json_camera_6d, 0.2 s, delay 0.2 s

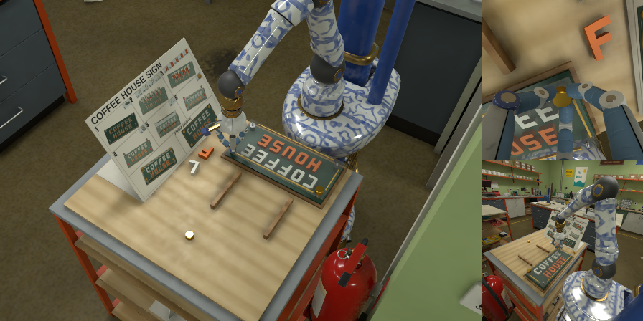R -28 -49 1494, -1 61 79, -6 -79 61, 18, tips 0 -17 145, 15 5 146, -13 13 146. Base. Camera 1209, 1 -62 -79
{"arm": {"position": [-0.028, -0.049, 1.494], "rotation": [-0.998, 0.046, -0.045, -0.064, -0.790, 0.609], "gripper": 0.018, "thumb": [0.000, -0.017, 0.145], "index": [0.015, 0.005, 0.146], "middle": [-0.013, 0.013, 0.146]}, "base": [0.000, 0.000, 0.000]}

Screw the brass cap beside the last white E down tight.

{"arm": {"position": [-0.028, -0.049, 1.494], "rotation": [-0.998, 0.042, -0.043, -0.060, -0.790, 0.610], "gripper": 0.025, "thumb": [0.000, -0.022, 0.146], "index": [0.017, 0.007, 0.146], "middle": [-0.016, 0.014, 0.147]}, "base": [0.000, 0.000, 0.000]}
